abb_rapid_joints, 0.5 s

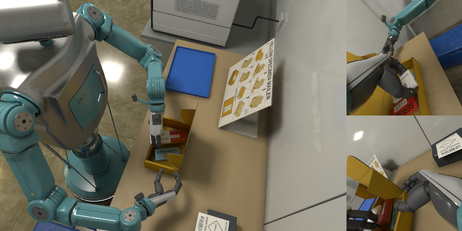R joints 23 31 -12 83 100 -58 23, 512 -166 960, -16 97 -17, 96 12 -24, 40, tips 15 19 124, 21 74 126, 4 74 125. L joints 53 18 -59 109 50 -77 4, 414 -31 954, 0 1 -100, -39 92 1, 51, tips 15 -13 124, 21 -79 126, 4 -79 125. Torso joints 345. Base. Camera 546 -470 1843, -8 54 -84, 96 26 7
T_ROB_R: MoveAbsJ [23.0,30.9,-12.4,83.4,100.1,-58.2,22.5], vmax, fine, tool0;
T_ROB_R: g_MoveTo 39.6;
T_ROB_R: Set_thumb [15.2,19.4,124.2];
T_ROB_R: Set_index [21.3,74.0,125.5];
T_ROB_R: Set_middle [3.9,74.1,125.4];
T_ROB_L: MoveAbsJ [52.6,18.1,-58.7,108.9,50.1,-77.0,4.1], vmax, fine, tool0;
T_ROB_L: g_MoveTo 50.7;
T_ROB_L: Set_thumb [15.1,-13.4,124.4];
T_ROB_L: Set_index [21.1,-79.0,125.5];
T_ROB_L: Set_middle [3.9,-79.3,125.3];
Set_torso [344.9];
Set_base [0.0,0.0,0.0];

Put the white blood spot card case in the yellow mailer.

T_ROB_R: g_MoveTo 39.4;
T_ROB_R: Set_thumb [15.1,19.1,124.5];
T_ROB_R: Set_index [21.4,74.5,125.6];
T_ROB_R: Set_middle [3.9,74.8,125.0];
T_ROB_L: MoveAbsJ [51.7,11.4,-61.0,89.7,48.6,-66.1,-5.5], vmax, fine, tool0;
T_ROB_L: g_MoveTo 35.3;
T_ROB_L: Set_thumb [14.9,-24.0,123.4];
T_ROB_L: Set_index [21.1,-72.9,125.2];
T_ROB_L: Set_middle [4.0,-74.6,124.4];
